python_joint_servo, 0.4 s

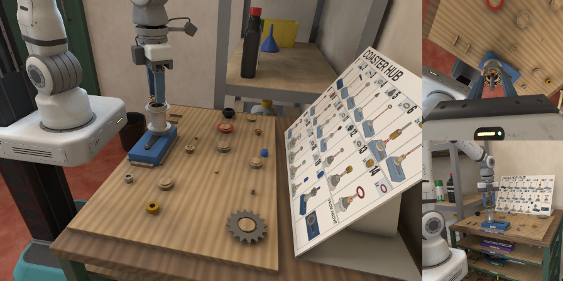R joints 17 -1 124 0 56 125, 405 -107 1005, 0 0 -100, 61 -79 0, 39. Torso joints 431. Camera 618 -668 1241, -11 84 -52, 99 16 4
arm.servo_j([0.301, -0.014, 2.173, 0.002, 0.981, 2.178])
arm.gripper.move(0.039)
torso.move(0.431)

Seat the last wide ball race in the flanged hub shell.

arm.servo_j([0.302, -0.001, 2.191, 0.002, 0.950, 2.176])
arm.gripper.move(0.033)
